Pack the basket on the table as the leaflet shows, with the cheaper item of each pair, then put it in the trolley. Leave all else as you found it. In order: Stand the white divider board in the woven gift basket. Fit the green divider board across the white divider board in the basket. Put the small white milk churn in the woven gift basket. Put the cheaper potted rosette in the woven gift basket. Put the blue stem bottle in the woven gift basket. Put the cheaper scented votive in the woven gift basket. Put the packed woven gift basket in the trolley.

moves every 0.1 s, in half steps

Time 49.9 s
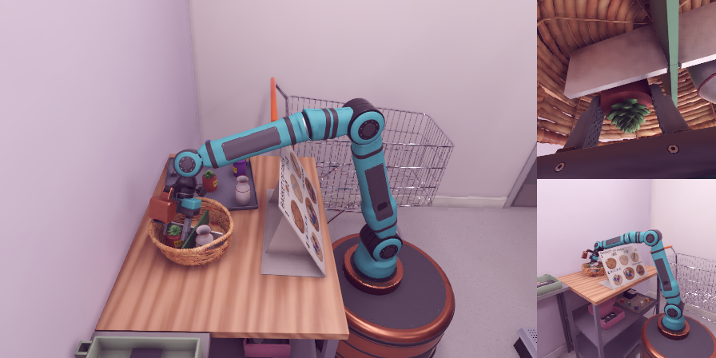C535 R433697450481587453593500463053

hold
hold
R503498501502500499510
R503498501502500499507
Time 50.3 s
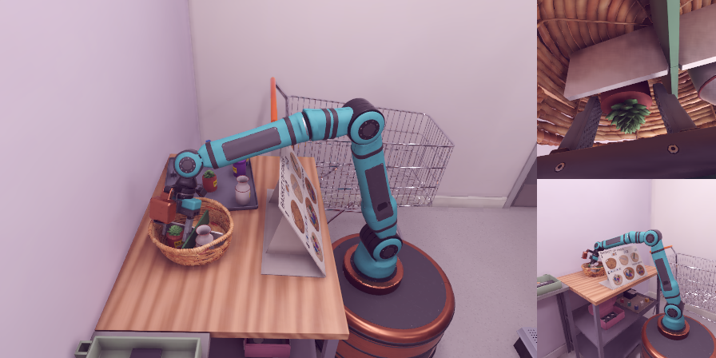C535 R433698450481587454593500463063

hold
hold
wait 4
R501496504
hold
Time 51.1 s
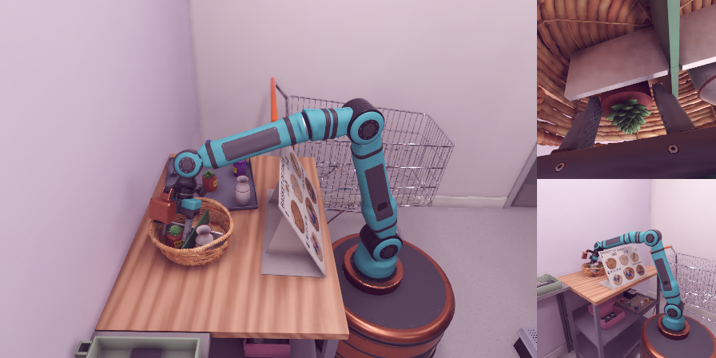C535 R433698450481587454593500463060

hold
hold
R503482501
R503466503
R507440508
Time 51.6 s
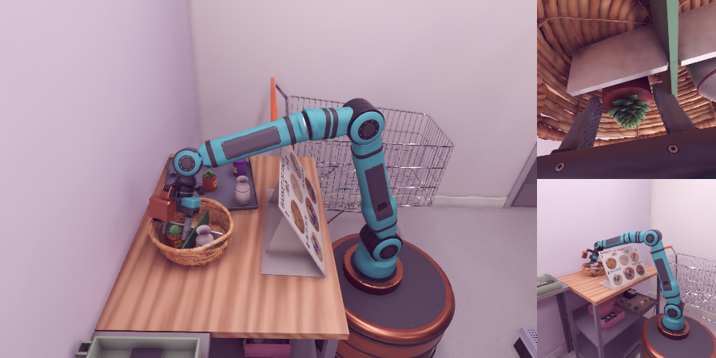C535 R433695450481587454593500463060

R512424519500502500500
R519418542502508499500
R527422567503512497503
R536446593505516496500
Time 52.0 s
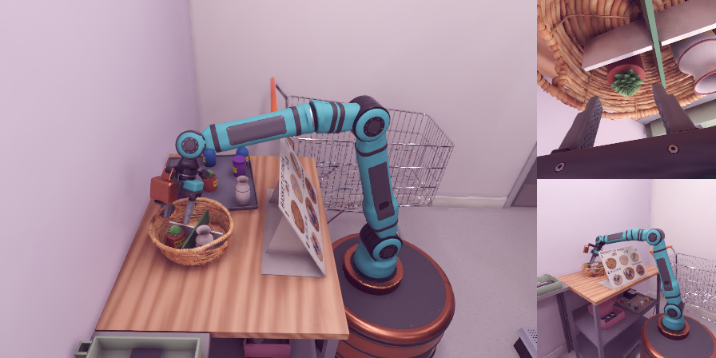C535 R436682457480588456591500459062

R542466606505518496500
R545484616506520495500
R546490618506520495503
R546494618508520493500
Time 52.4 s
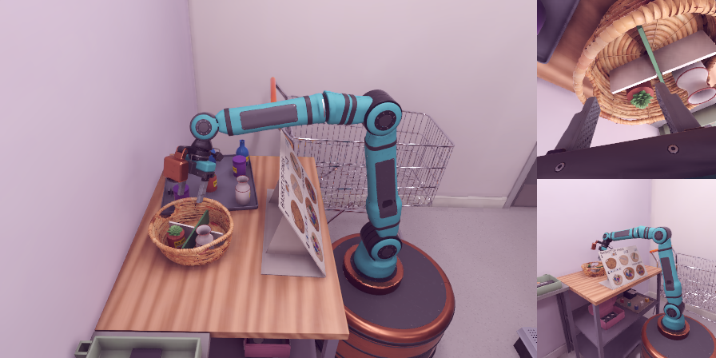C535 R443678477478589461586499449066

R547494619508520493500
R547494619507520493500
R546494618507520493503
R547494619507520493500
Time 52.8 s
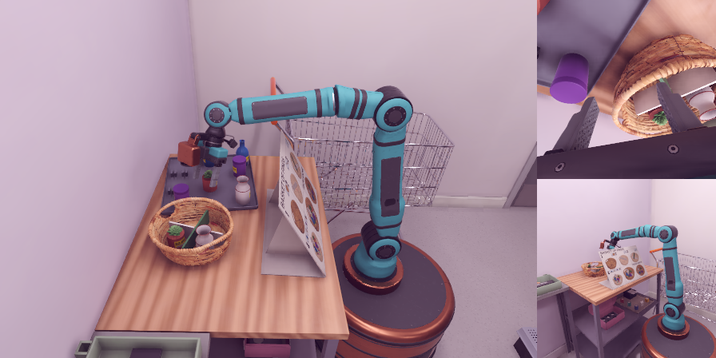C535 R451677498478592467579497438069

R546494619508522494500
R548494618506520495500
R548492618506520495503
R546494619507520493500
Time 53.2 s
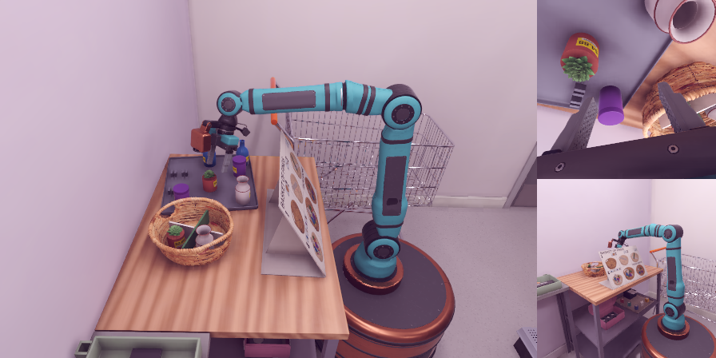C535 R458677517477593472571497430072

R546494619508522494500
R547494620508520494500
R548494619508520494503
R548494619508520493500
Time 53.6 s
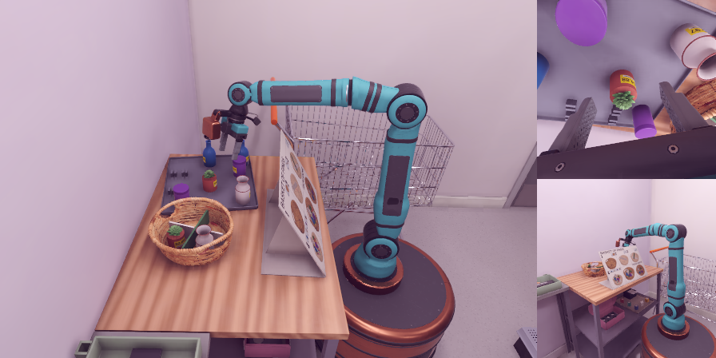C535 R467676541478595480560497420075

R546494618508520493500
R546494619507520493500
R546494619507520493503
R545496613506520494500
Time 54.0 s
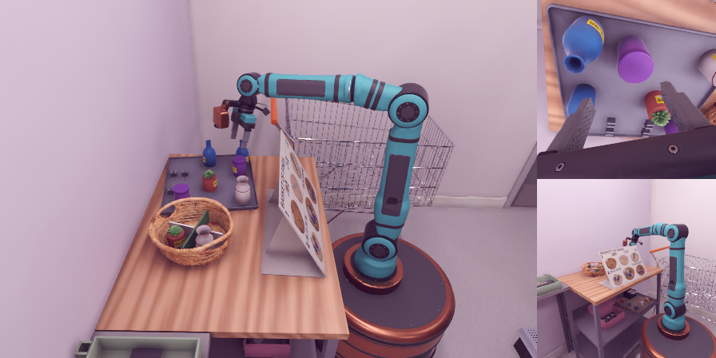C535 R476675562479597486550498413078

R540498602507518495500
R527506571506514497500
R514512538
R503512512
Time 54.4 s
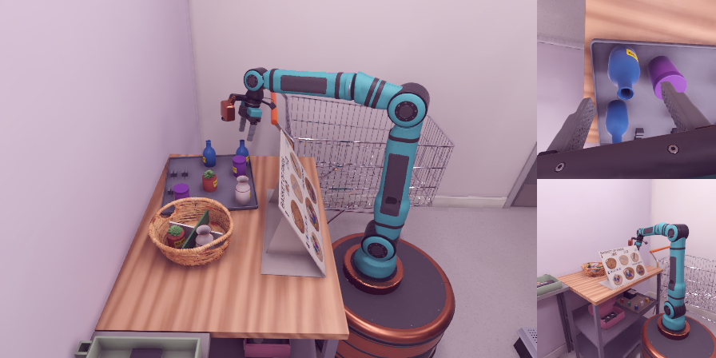C535 R481676576480598491541500409078

R501506503
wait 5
R501498498
hold
hold
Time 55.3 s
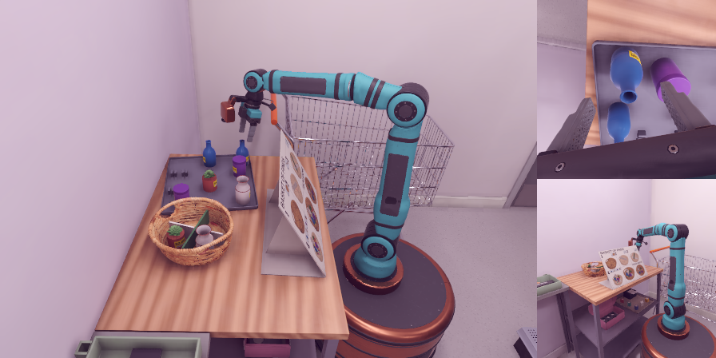C535 R481677576481598491541500409078

R499512497
R495530496
R492556494
R488572492501500498497
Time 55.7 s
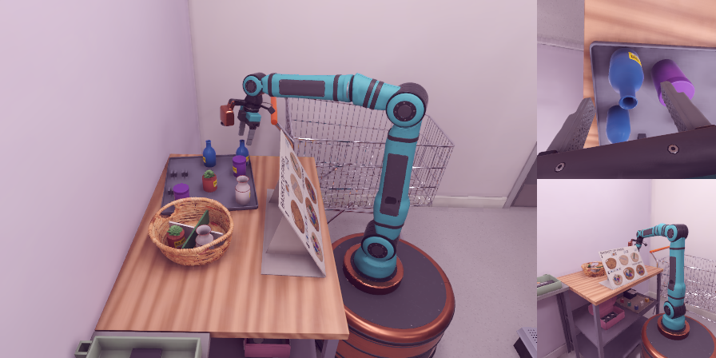C535 R480682576481598491541500409078

R488576492
R490566493500502500493
R494548495
R495534496
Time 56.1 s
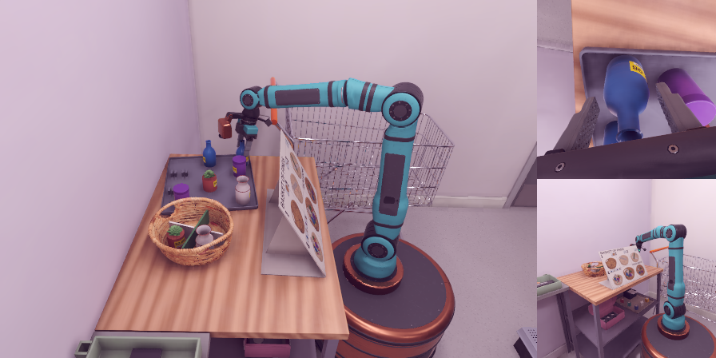C535 R478695575481598491541500409068

R497520497
hold
hold
R503496499500500500481
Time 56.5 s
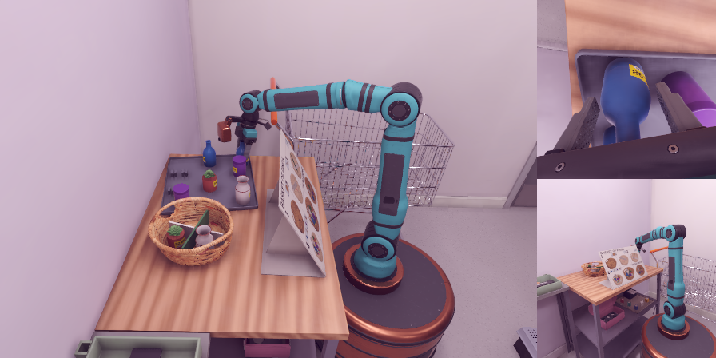C535 R477698575481598491541500409068

hold
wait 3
R502498501500500500495
hold
hold
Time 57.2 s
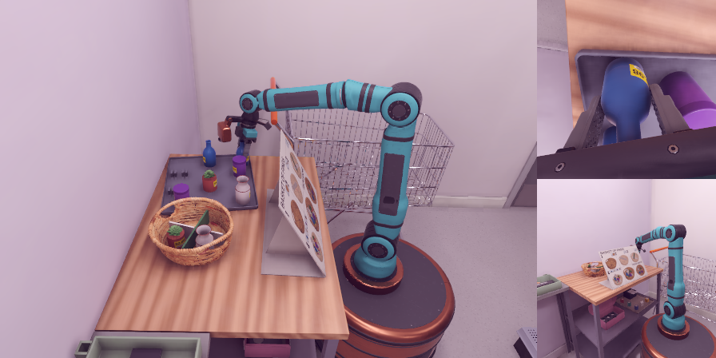C535 R477698575481598491541500409053

hold
R501482498
R501462498
R501430498
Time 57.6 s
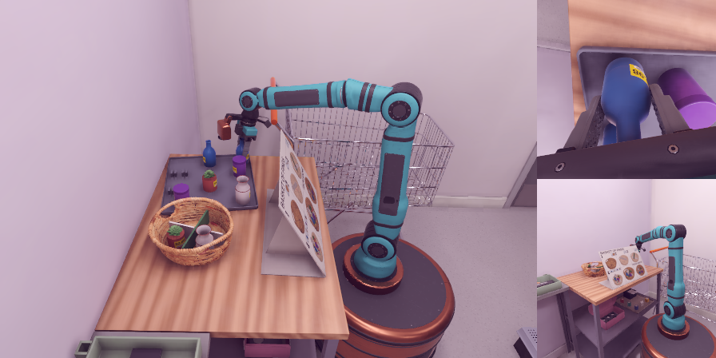C535 R477694575481598491541500409053

R502406496
R501390487
R500388471
R493402442500498500500
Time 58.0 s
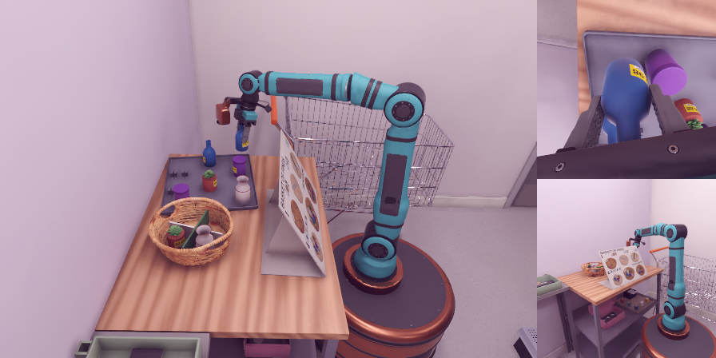C535 R477675572481598491541500409053

R488424414
R486454390
R485476379
R483490373500498500500
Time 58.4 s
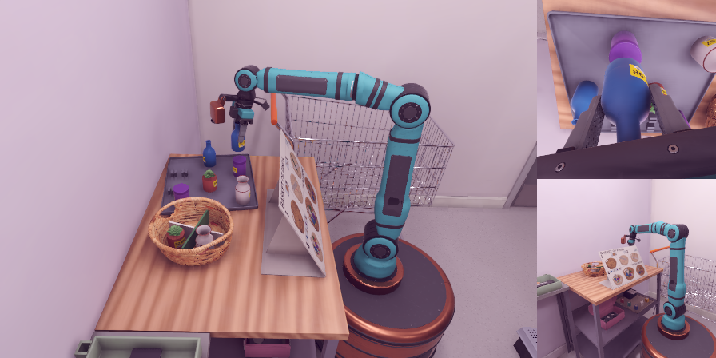C535 R474667552482598492541500409053

R482494371
R482496371
R483496371
R485496372499498502500
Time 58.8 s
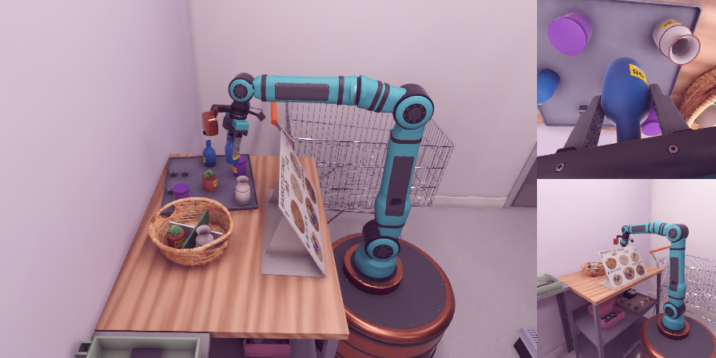C535 R470667529482598492542501409053

R483496371
R483496371497498501500
R484496371
R483496372
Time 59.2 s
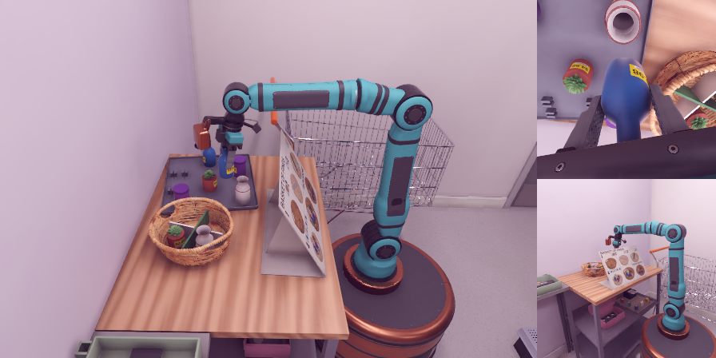C535 R467667505482598492543500410053

R484496372499498502500
R484496372
R484498372
R484504374498498499500
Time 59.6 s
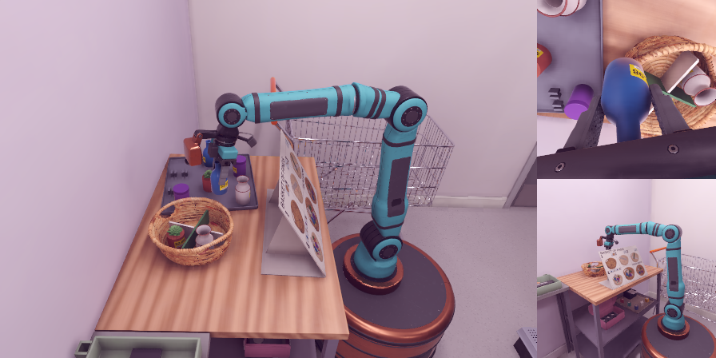C535 R464666482481598492544501410053

R485514381
R489534405
R494552437
R498556468
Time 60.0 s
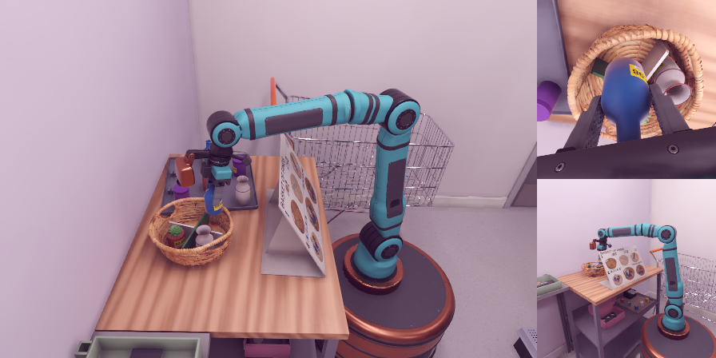C535 R461674466482598491544500410053

R500546487
R502528496
R502510501
hold
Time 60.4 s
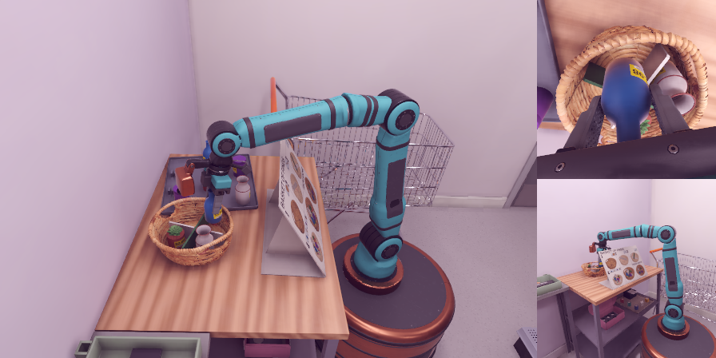C535 R461679465482598491544500410053

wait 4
R504496502
hold
hold
R504508502
R504522502
R504540502499500502500
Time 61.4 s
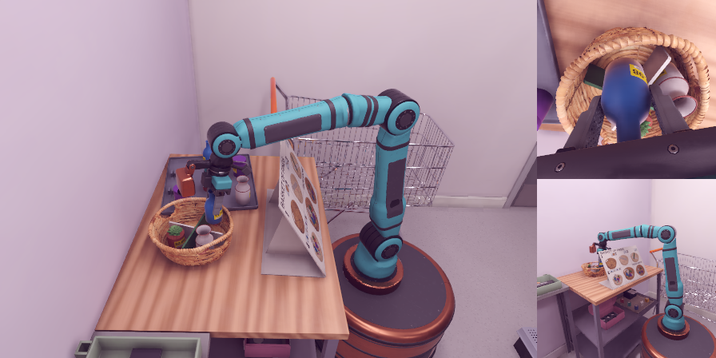C535 R461681465482598491544500410053

R504552502
R504558502
R502554501
R502542501
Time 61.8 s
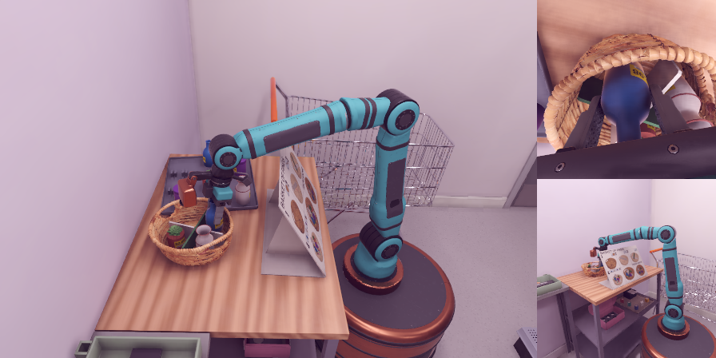C535 R461691465481598491544500410053

R504530502
R504520502
R504514502
R502508501
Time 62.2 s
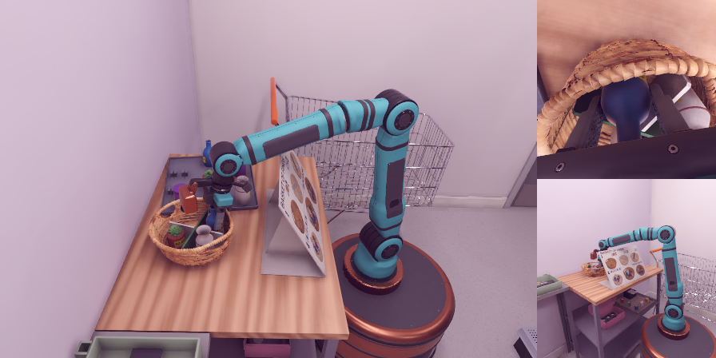C535 R461696465481598491544500410053

hold
hold
R502498501502500501510
R502498501502500501507
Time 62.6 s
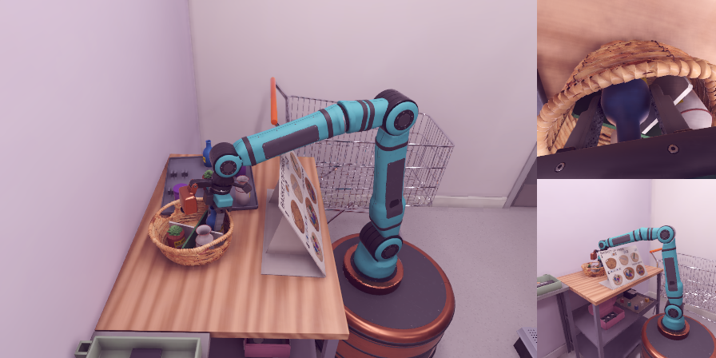C535 R461697465481598491544500410060

hold
hold
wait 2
R502484501
R502466501
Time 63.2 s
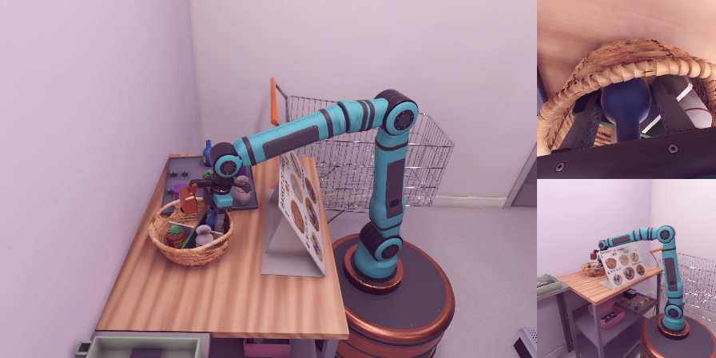C535 R461696465481598491544501410060

R504436502
R502414505499500502500
R494400517498502504500
R483402534497506505506
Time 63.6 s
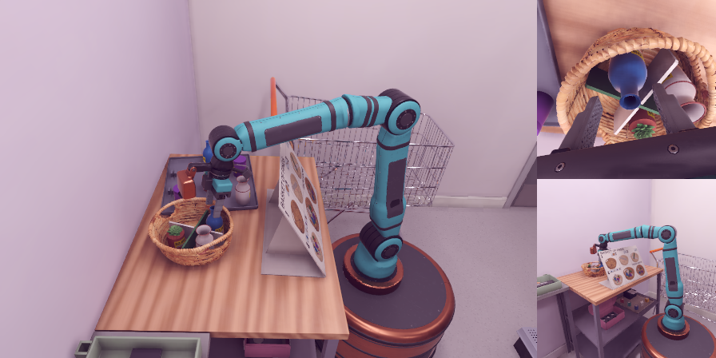C535 R460681467480598491544501410060

R467420557496510507500
R453444579495514511505
R442472597496518514500
R439490604495518515505
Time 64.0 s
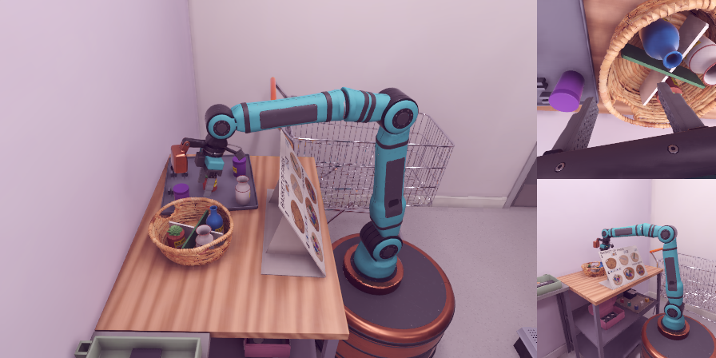C535 R451672481473596490535500406075

R438500607496518516500
R438504605495518515503
R441506600496518513500
R447508591496516513500
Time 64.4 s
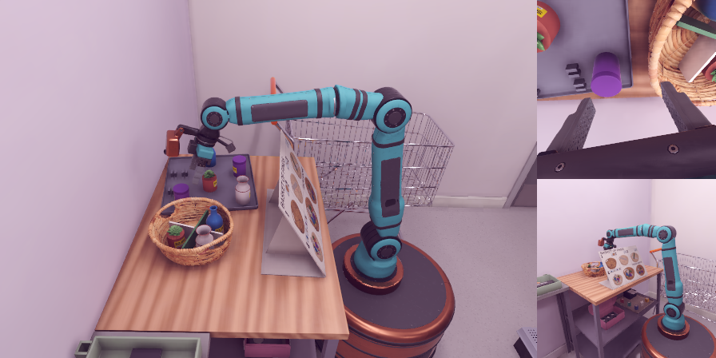C535 R440673500464593490525499403078

R460510564499512510500
R475514535
R489512512
R497506503500502502500
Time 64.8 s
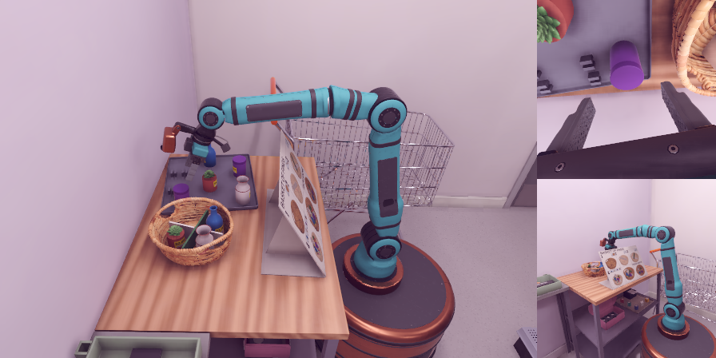C535 R435676506461591492521500402078

hold
hold
hold
R496512499
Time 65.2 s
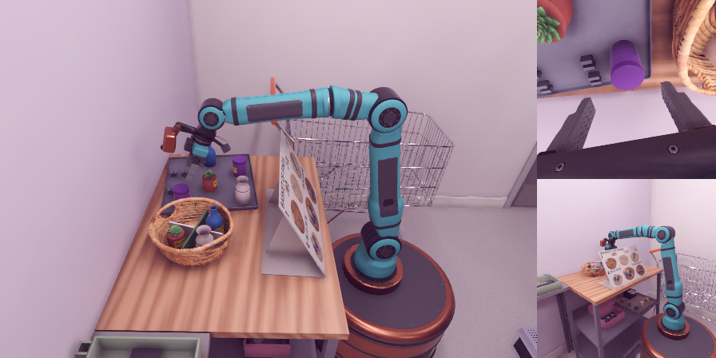C535 R435676506460591491520500402078

R488528498
R477552493
R471568492502498500500
R471570492
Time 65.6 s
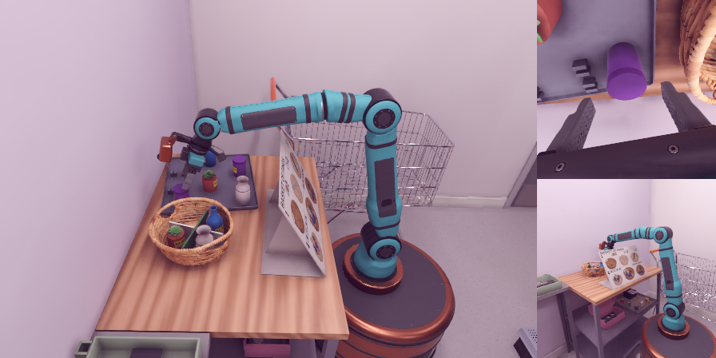C535 R431686505460591492521500402078

R473562494500500500491
R480546496500500500500
R486532497
R494518499
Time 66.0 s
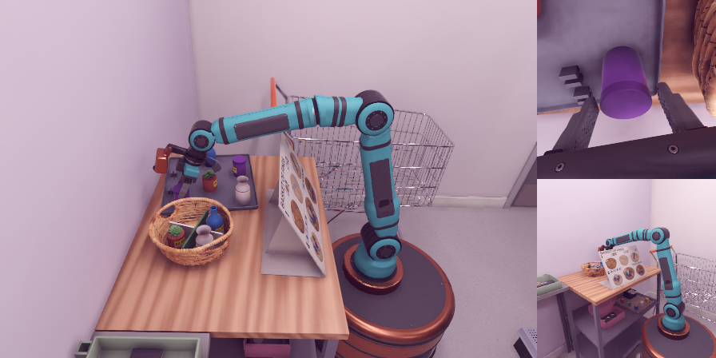C535 R427695504460591492521500402069

hold
hold
R502496500500500500482
R502496500
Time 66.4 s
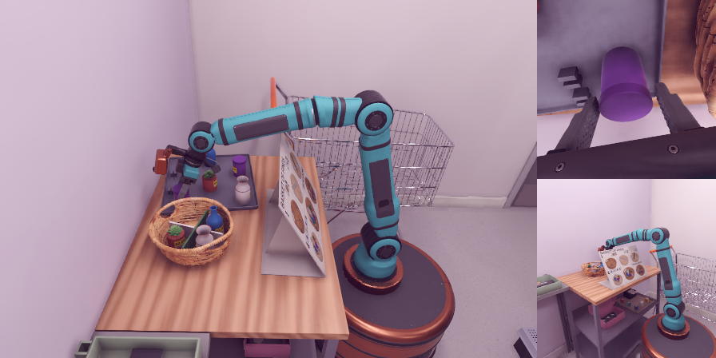C535 R426695504460591492521500402056

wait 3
R502496502500500502496
hold
hold
R504496501500500500500
hold
R504494501
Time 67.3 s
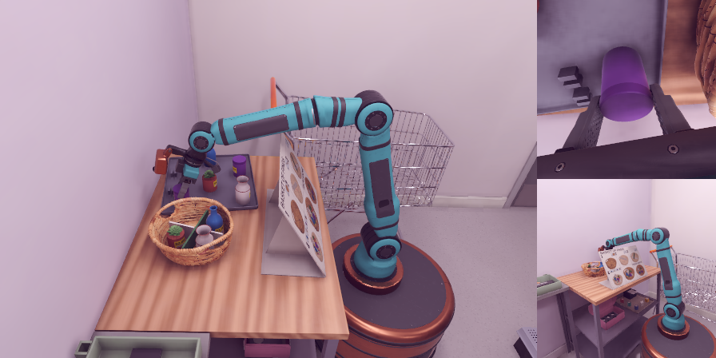C535 R426695504460591492521500402054

R502482500
R502466500
R502438500
R505414497
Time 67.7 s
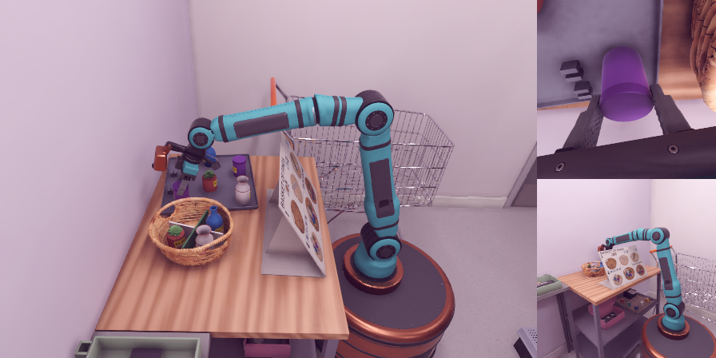C535 R426690504460591492521500402054

R509400488500496500500
R514398472500490500500
R522408448500484500500
R531422425498476500500
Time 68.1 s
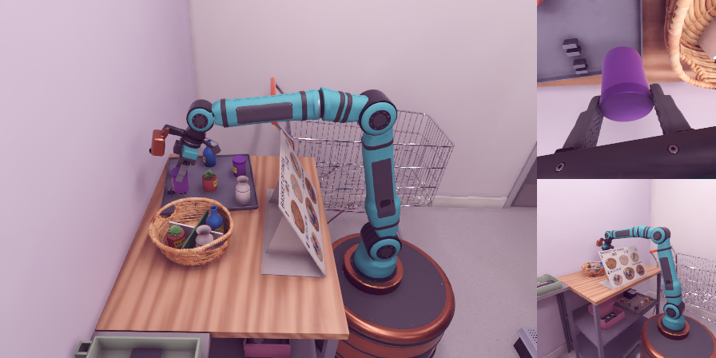C535 R428673499461591490526501403054

R540442405498470499500
R545462395498466499500
R545482391498466499500
R542502398498468499500
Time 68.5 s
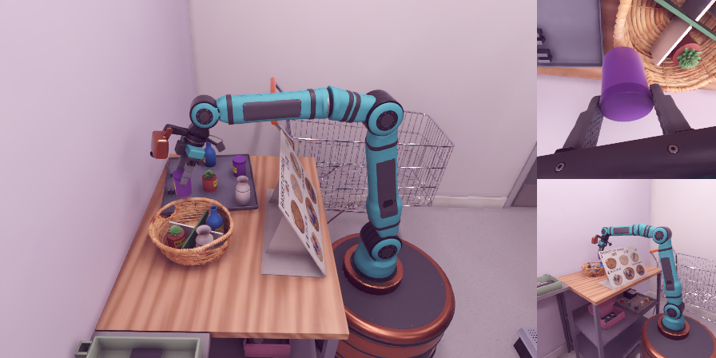C535 R435665481464592482544500410054

R532528422498476499500
R523546451499484502500
R515550476
R508540491
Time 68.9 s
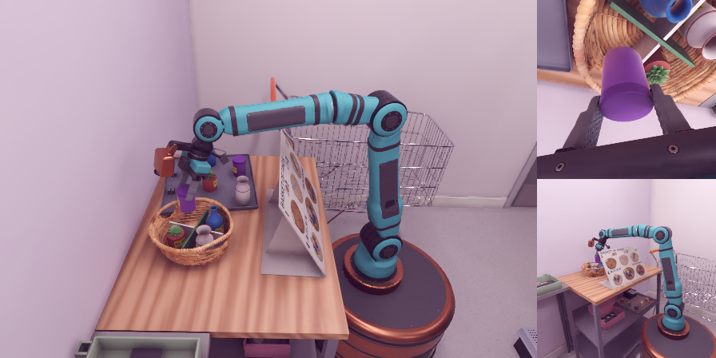C535 R439673470466591478554500416054

R504522498
R502508501
hold
hold
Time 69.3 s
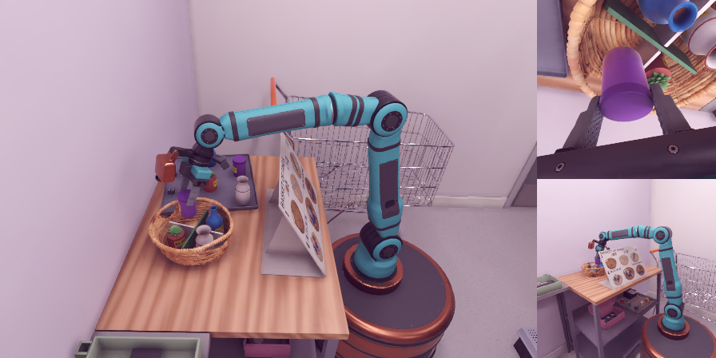C535 R440676470466591478555500416054

R503508502
R503524502500498500500
R503544502
R502554501
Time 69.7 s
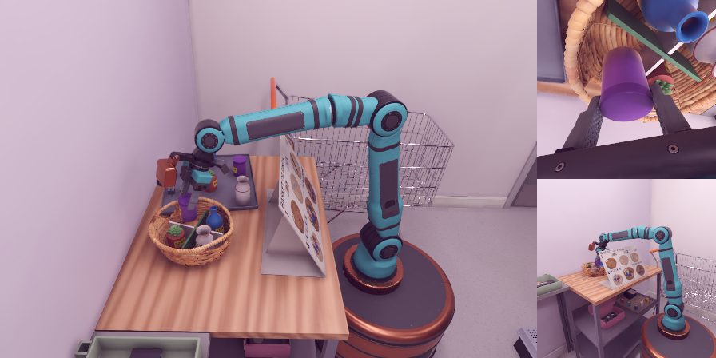C535 R440681470466591477555500417054

R503558502
R502554501
R503542502
R502528501
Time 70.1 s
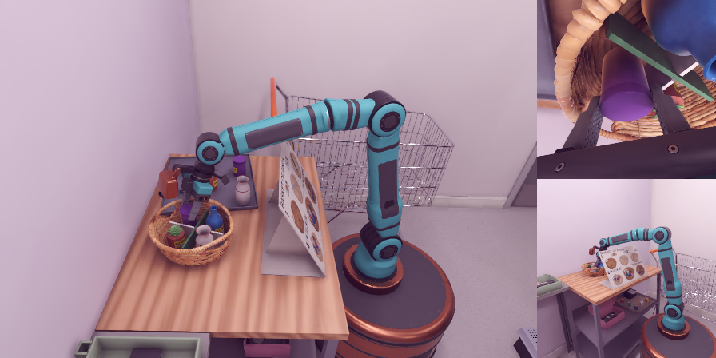C535 R440691470466591477555500417054

R504518501
R503514499
R503508499
hold
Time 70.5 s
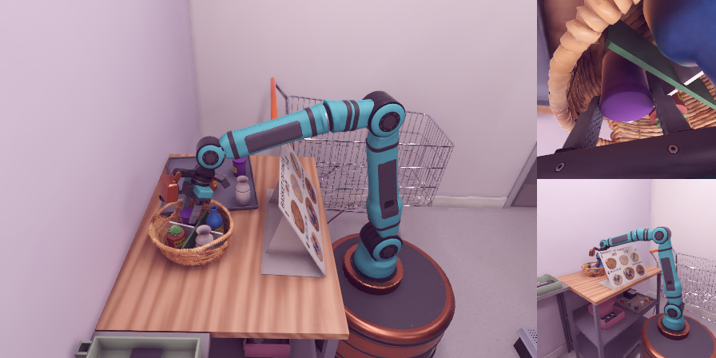C535 R440694470466591478555500417054

R503498502
hold
hold
R502500501501500498510
R502500501501500498506
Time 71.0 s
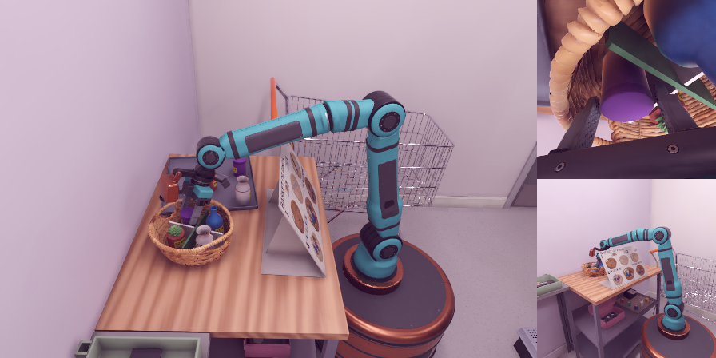C535 R440694470466591478555500417064

hold
hold
hold
hold
R504482501
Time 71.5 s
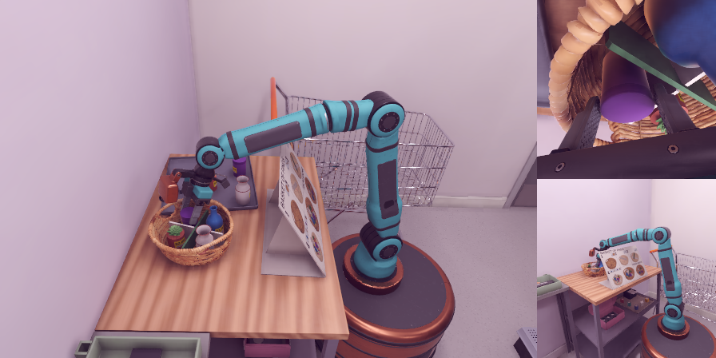C535 R440694470467592478555500417060

R503468502498502499497
R506448509498510496500
R511438517499518490496
R516442522498526485500
